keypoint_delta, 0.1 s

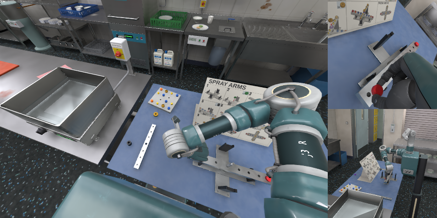R 141 536 141, 2 100 1, 100 -2 8, 9, tips 15 28 124, 16 61 125, 7 45 62, -10 43 56, -22 42 51. Base. Head 18 54. Camera 646, 0 81 59, 100 0 0

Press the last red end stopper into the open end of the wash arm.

R501514500507500499489501497t502512497i501490497m500500500r500500500l500500500
